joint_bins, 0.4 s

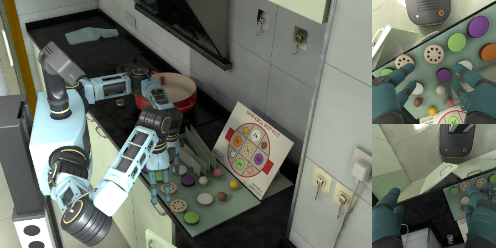R joints 148 74 -110 121 -57 112 141, 329 -293 338, 0 0 -100, 0 100 0, 112, tips 19 -66 131, 19 66 131, -19 66 131, -19 -66 131. L joints 88 21 -87 102 89 -92 -16, 413 11 134, 0 0 -100, 13 99 0, 66, tips 19 41 131, 19 -41 131, -19 -41 131, -19 41 131. Torso joints 685. Base. Camera 238 -1232 1213, 15 80 -58, 98 -18 0

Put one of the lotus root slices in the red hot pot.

128 127 128 128 128 128 128 255 128 128 128 128 128 128 128 128 128 128 128 128 128 128 128 128 128 128 127 152 128 128 128 128 128 128 128 128 128 128 128 128 128 132 153 95
